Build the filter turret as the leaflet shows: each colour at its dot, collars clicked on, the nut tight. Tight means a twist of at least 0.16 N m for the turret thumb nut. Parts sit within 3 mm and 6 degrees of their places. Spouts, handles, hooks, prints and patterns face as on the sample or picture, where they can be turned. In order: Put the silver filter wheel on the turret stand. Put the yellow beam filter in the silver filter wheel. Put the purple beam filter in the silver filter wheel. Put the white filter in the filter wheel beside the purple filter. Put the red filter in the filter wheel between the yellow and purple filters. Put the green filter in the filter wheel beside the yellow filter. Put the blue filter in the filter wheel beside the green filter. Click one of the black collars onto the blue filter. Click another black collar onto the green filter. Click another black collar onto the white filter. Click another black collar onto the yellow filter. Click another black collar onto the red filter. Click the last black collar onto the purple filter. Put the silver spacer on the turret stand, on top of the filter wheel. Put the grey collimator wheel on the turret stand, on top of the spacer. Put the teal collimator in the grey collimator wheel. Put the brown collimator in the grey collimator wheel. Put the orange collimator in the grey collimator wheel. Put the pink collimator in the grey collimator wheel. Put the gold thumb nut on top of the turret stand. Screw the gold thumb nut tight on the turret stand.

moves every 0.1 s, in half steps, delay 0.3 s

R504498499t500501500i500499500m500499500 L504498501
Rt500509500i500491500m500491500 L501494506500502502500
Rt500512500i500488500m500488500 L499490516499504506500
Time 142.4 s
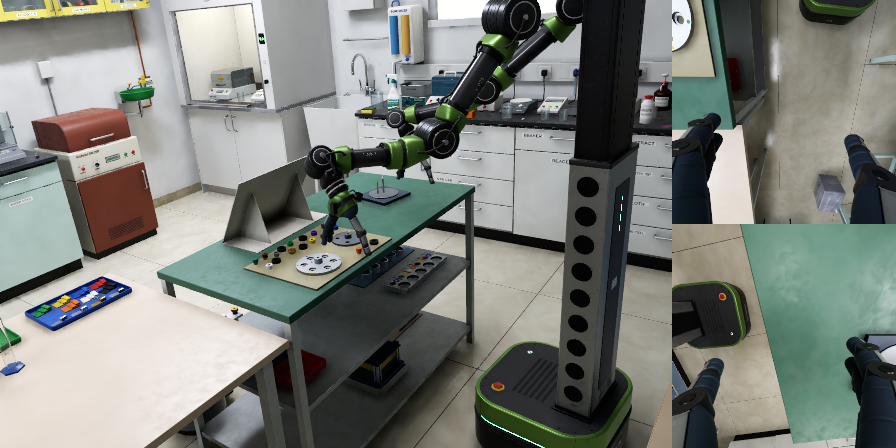C522 R562671779500600500426500568126t500425646i512574647m488574647e628589764 L493658605500600500574500432126t500575645i512426647m488426647e563599642

R504498501t500511499i500489499m500489499 L495480538495508515500
Rt500510499i500490499m500490499 L493468560494512523500
Rt500511500i500489500m500489500 L496454581492516531500
Rt500512500i500488500m500488500 L501442594492520535500
Rt500512500i500488500m500488500 L513434596493520537500
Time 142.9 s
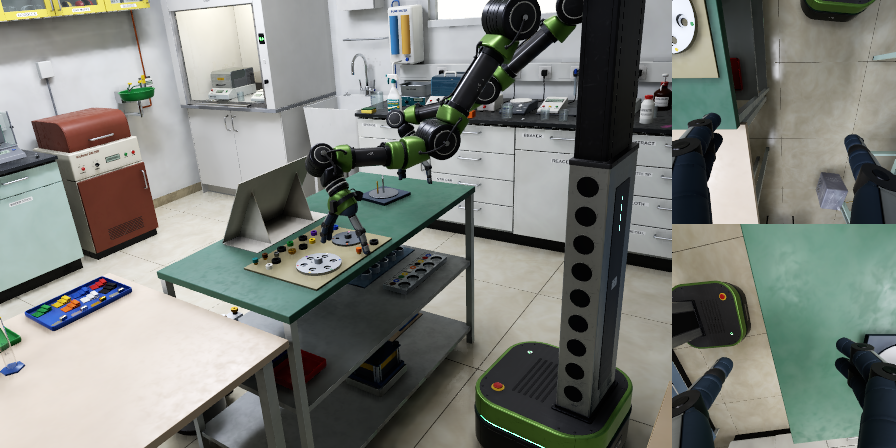C522 R562671778500600500426500568107t500437646i512562647m488562647e628589764 L492657607497600499572502431126t500575645i512426647m488426647e565601644

Rt500512500i500488500m500488500 L522430593496520536500
Rt500512500i500488500m500488500 L525438578497516530500
Rt500512500i500488500m500488500 L522452559498512522500
Rt500512500i500488500m500488500 L516468535499508514500
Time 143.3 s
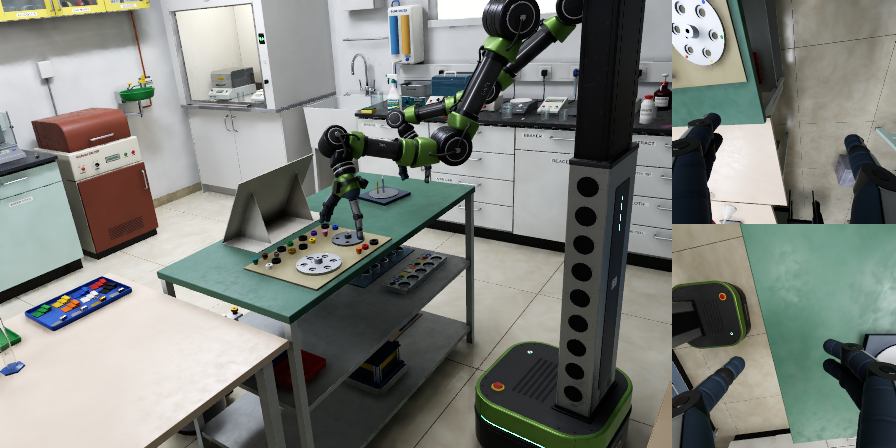C522 R562671779500600500426500568080t500451645i512548647m488548647e628589764 L491648621478597496563511424126t500575645i512426647m488426647e576609652

Rt500501500i500499500m500499500
Rt500511498i500491499m500491499
Rt500505500i500496500m500496500
Ri500495500m500495500 L504498501
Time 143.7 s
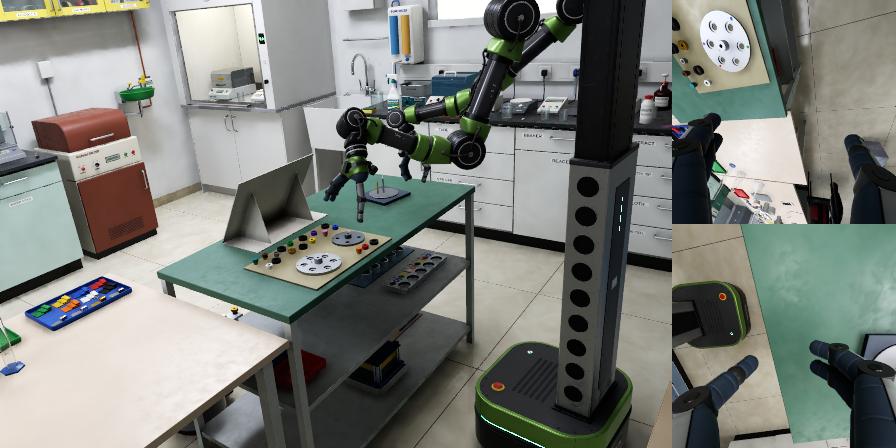C522 R563671779500600500426500568051t500465646i512534647m488534647e628589764 L494640632464593496555518419126t500575645i512426647m488426647e586613657

Rt500511497i500491498m500491498
Rt500522492i500482495m500482495
Rt500498501i500501501m500501501
Ri500507502m500507502 L504496501
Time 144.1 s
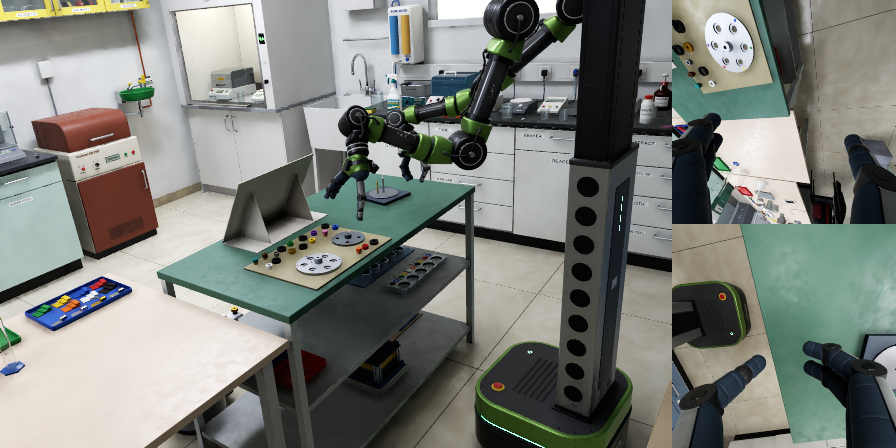C522 R562671779500600500426500568039t500472645i512528646m488528646e628589764 L494639633463593497554519418126t500575645i512426647m488426647e587614657

Rt500487504 L506496499
hold
hold
L504496501
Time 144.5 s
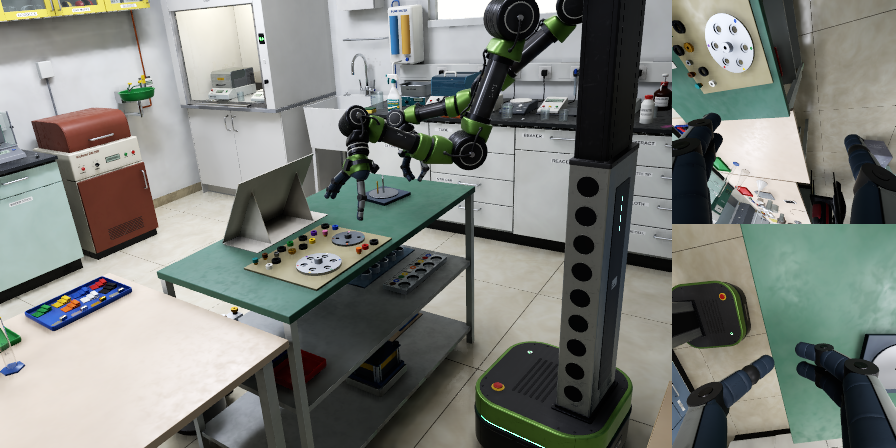C522 R562671779500600500426500568028t500477644i512523646m488523646e628589764 L494639633463593497554519418126t500575645i512426647m488426647e587614657

hold
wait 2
B501500503
B503501510
B506502520
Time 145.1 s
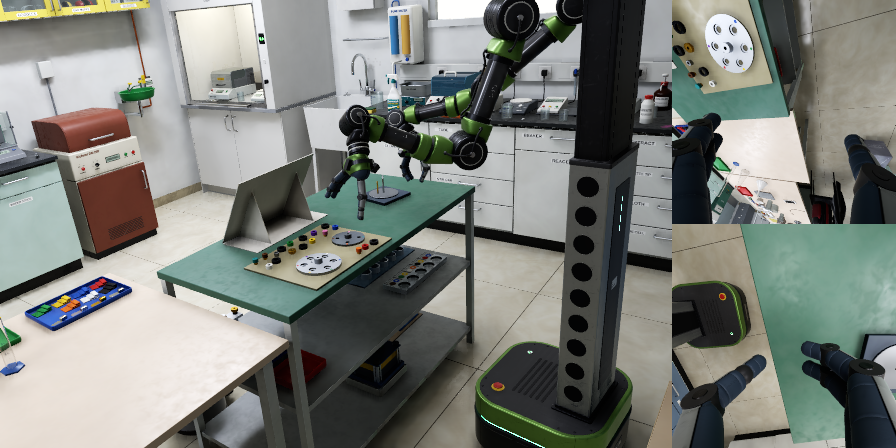C522 R562671779500600500426500568037t500472645i512527646m488527646e628589764 L495639633463593497554519418126t500575645i512426647m488426647e587614657

B509503528
B511504536
B514506544
B516506551
